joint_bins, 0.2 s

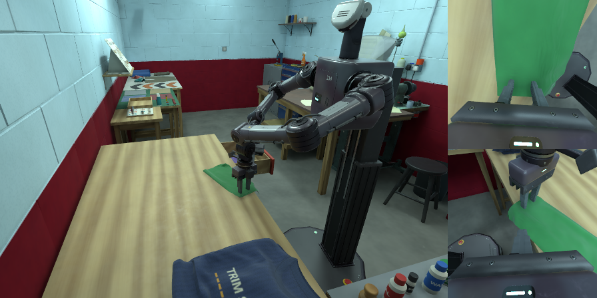R joints 35 60 -71 111 -29 -2 35, 417 -73 858, 24 71 -67, 97 -21 12, 0. L joints 69 18 -94 76 -75 -17 85, 476 53 814, 0 0 -100, -88 -48 0, 36. Torso joints 780. Base. Camera 686 994 1463, -11 -90 -42, -99 12 0

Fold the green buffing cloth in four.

128 128 128 128 128 128 128 35 128 128 128 128 128 128 128 83 128 128 128 128
